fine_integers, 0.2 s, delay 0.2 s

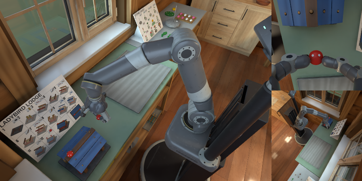R 518 254 197, 4 -1 -100, 99 -10 4, 21, tips 0 -25 158, 30 96 176, 0 20 160, -30 95 176. Base. Camera 104 614 1025, 31 -58 -75, -85 -52 4
51819,25362,19712,23091,20845,338,2129,0,-2463,15810,3034,9571,17624,0,1997,16040,-3034,9544,17567,0,0,0

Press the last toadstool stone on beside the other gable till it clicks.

51450,33576,19401,22132,21931,499,648,0,-1663,15409,3034,9561,17632,0,708,15417,-3034,9505,17584,1,3,0
